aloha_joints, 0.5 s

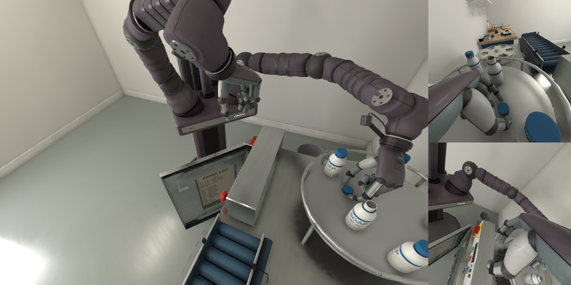R joints -9 34 23 56 7 98 -83, 571 -61 1270, 0 0 -100, -42 91 0, 44, tips 15 12 140, 24 71 141, 6 71 141, -9 32 70, -22 31 63. L joints 34 69 77 57 -57 63 -3, 774 210 1047, -19 -38 -91, -90 44 0, 20, tips 15 -16 140, 15 -68 141, 7 -35 80, -9 -32 71, -22 -32 62. Torso joints 588. Camera 968 -219 1574, -70 16 -69, 31 95 -10
[0.597, 1.199, 1.340, 1.002, -0.992, 1.098, -0.055, 0.18, 0.015, -0.016, 0.140, 0.015, -0.068, 0.141, 0.007, -0.035, 0.080, -0.009, -0.032, 0.071, -0.022, -0.032, 0.062, -0.153, 0.597, 0.403, 0.979, 0.117, 1.714, -1.446, 0.39, 0.015, 0.012, 0.140, 0.024, 0.071, 0.141, 0.006, 0.071, 0.141, -0.009, 0.032, 0.070, -0.022, 0.031, 0.063, 0.588]

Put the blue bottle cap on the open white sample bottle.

[0.596, 1.195, 1.325, 1.002, -0.978, 1.089, -0.062, 0.18, 0.015, -0.016, 0.139, 0.015, -0.068, 0.141, 0.007, -0.035, 0.080, -0.009, -0.032, 0.070, -0.022, -0.032, 0.062, -0.153, 0.597, 0.403, 0.978, 0.117, 1.715, -1.445, 0.39, 0.015, 0.012, 0.140, 0.024, 0.071, 0.141, 0.006, 0.072, 0.141, -0.009, 0.032, 0.070, -0.022, 0.031, 0.063, 0.588]
